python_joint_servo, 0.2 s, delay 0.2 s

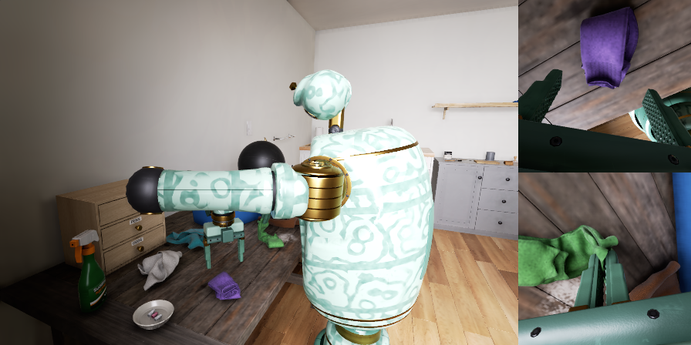R joints 73 66 -86 133 74 -104 39, 431 -306 94, 39 -21 -90, 81 -38 44, 5. L joints 102 31 -108 123 109 -89 77, 381 99 111, -1 -1 -100, -66 -75 1, 90. Torso joints 278. Base. Camera -47 774 539, 41 -89 -19, -91 -42 0
right.servo_j([1.282, 1.160, -1.507, 2.328, 1.298, -1.806, 0.674])
right.gripper.move(0.005)
left.servo_j([1.782, 0.543, -1.880, 2.139, 1.898, -1.547, 1.335])
left.gripper.move(0.090)
torso.move(0.278)
base.move(0.000, 0.000, 0.000)

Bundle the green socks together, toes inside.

right.servo_j([1.201, 1.008, -1.660, 2.443, 1.236, -2.227, 1.298])
left.servo_j([1.784, 0.544, -1.879, 2.141, 1.899, -1.547, 1.336])
